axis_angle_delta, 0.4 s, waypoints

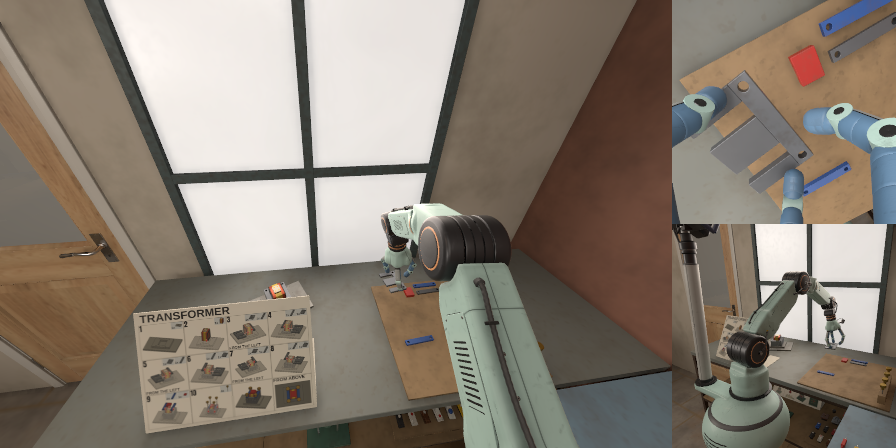R 623 -115 121, 1 -21 -98, -82 -56 11, 70, tips 0 -54 146, 21 13 143, -38 33 146. Base. Camera 57 198 734, 84 -11 -53, -13 -99 0

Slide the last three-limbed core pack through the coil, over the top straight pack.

position: 3.2 14.6 2.1; rotation: 0.04 -0.01 1.00 9.8; gripper: 5.5; thumb: 0.0 1.6 -0.1; index: 0.0 0.0 0.0; middle: 1.5 -1.9 -0.4
